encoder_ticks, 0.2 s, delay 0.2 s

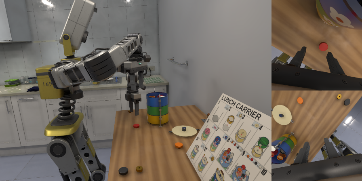R joints 105 50 -81 114 -73 104 -68, 378 -189 285, 1 0 -100, -71 -71 0, 43. L joints 82 20 -94 108 81 -86 112, 361 18 89, 0 0 -100, 41 -91 0, 60. Torso joints 457. Base. Camera 330 -1062 481, 4 97 -24, 100 -6 -6
3239,2613,1127,3341,1217,3234,1273,43,2982,2274,980,3271,2972,1070,3328,60,457,0,0,2048

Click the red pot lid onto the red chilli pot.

3235,2839,1163,3482,1251,3274,1196,43,2935,2200,936,3179,2917,1119,3368,60,457,0,0,2048
